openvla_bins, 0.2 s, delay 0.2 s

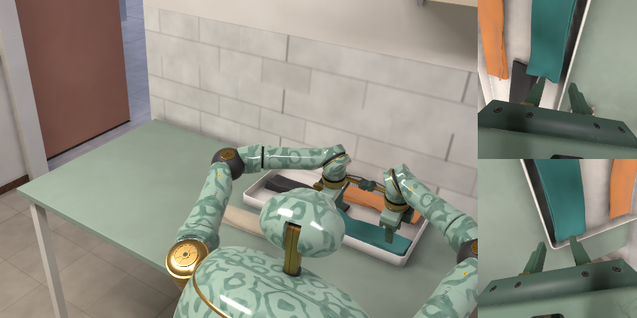R 438 208 1386, 13 72 68, 57 -62 55, 46. L 288 152 1472, 13 72 68, -57 62 -54, 46. Base. Camera 972, 2 -87 -50

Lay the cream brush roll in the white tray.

126 124 122 125 127 130 116 126 124 122 125 127 131 115 128 128 128
